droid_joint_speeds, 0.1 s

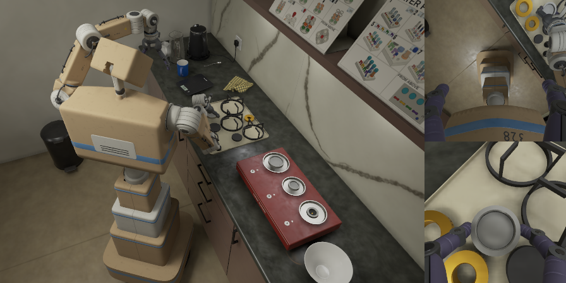R joints 24 15 -30 96 17 -85 120, 522 -273 54, 55 -18 -82, -32 -95 0, 60, tips 0 -38 146, 0 38 146. L joints 159 -20 -139 63 -12 88 -58, 347 -14 455, 0 0 -100, 0 -100 0, 126, tips 0 75 146, 0 -74 147. Torso joints 579. Base. Camera -925 -585 1333, 68 14 -72, 23 -97 3

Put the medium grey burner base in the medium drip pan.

[-0.05, 0.23, 0.35, 0.61, 0.03, -0.55, -0.19, 0.64, 0.000, 0.000, 0.000, 0.000, 0.000, 0.000, 0.00, 0.00, 0.00, 0.00, 0.00, 0.00, 0.00, 0.00, 0.000, 0.000, 0.000, 0.000, 0.000, 0.000, 0.000, 0.000, 0.000, 0.00]
